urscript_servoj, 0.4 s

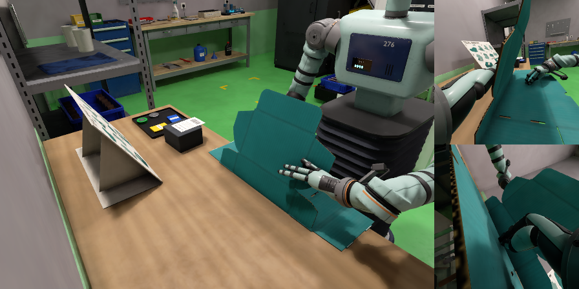R joints 3 19 -21 105 70 -22 -62, 468 -90 811, 67 30 -68, 39 64 66, 0, tips 10 40 102, 18 40 105, 2 42 107. L joints 43 25 -11 66 127 -102 -2, 508 111 888, -45 -55 -70, -54 79 -28, 25, tips 49 -87 61, 22 -121 81, 4 -129 86. Torso joints 252. Base. Camera 1024 427 1355, -48 -71 -52, -81 58 -4
servoj([0.0568, 0.3305, -0.3629, 1.8284, 1.2177, -0.3785, -1.0774]) # right
rq_move(255) # right
set_thumb([0.010, 0.040, 0.102]) # right
set_index([0.018, 0.040, 0.105]) # right
set_middle([0.002, 0.042, 0.107]) # right
servoj([0.7429, 0.4315, -0.1873, 1.1525, 2.2128, -1.7771, -0.0378]) # left
rq_move(175) # left
set_thumb([0.049, -0.087, 0.061]) # left
set_index([0.022, -0.121, 0.081]) # left
set_middle([0.004, -0.129, 0.086]) # left
set_torso([0.252])
set_base([0.000, 0.000, 0.0000])

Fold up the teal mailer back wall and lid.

servoj([0.0649, 0.3293, -0.3684, 1.8069, 1.2200, -0.3745, -1.0856]) # right
set_thumb([0.013, 0.041, 0.102]) # right
set_index([0.017, 0.035, 0.103]) # right
set_middle([0.003, 0.037, 0.104]) # right
servoj([0.6279, 0.4322, -0.2351, 1.2795, 2.0188, -1.7320, -0.1403]) # left
rq_move(172) # left
set_thumb([0.048, -0.087, 0.063]) # left
set_index([0.022, -0.122, 0.080]) # left
set_middle([0.003, -0.129, 0.085]) # left
set_base([0.000, 0.000, -0.0001])
